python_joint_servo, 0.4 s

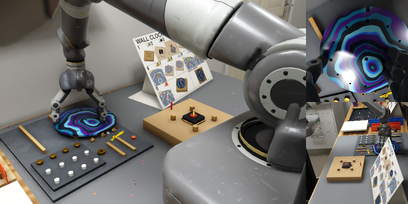R joints -21 64 -32 71 23 64 71, 742 49 45, 2 6 -100, -31 -95 -6, 131, tips 0 -79 176, 30 75 178, 0 76 178, -30 76 178. Torso joints 797. Base. Camera -107 379 529, 71 -55 -44, -62 -79 -1
arm.servo_j([-0.364, 1.116, -0.557, 1.241, 0.396, 1.116, 1.247])
arm.gripper.move(0.131)
arm.move_thumb(0.000, -0.079, 0.176)
arm.move_index(0.030, 0.075, 0.178)
arm.move_middle(0.000, 0.076, 0.178)
arm.move_ring(-0.030, 0.076, 0.178)
torso.move(0.797)
base.move(0.000, 0.000, 0.000)

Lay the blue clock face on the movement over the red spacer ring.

arm.servo_j([-0.317, 1.084, -0.550, 1.273, 0.427, 1.120, 1.164])
arm.gripper.move(0.128)
arm.move_thumb(0.000, -0.075, 0.177)
arm.move_index(0.030, 0.076, 0.178)
arm.move_middle(0.000, 0.075, 0.178)
arm.move_ring(-0.030, 0.075, 0.178)
torso.move(0.796)
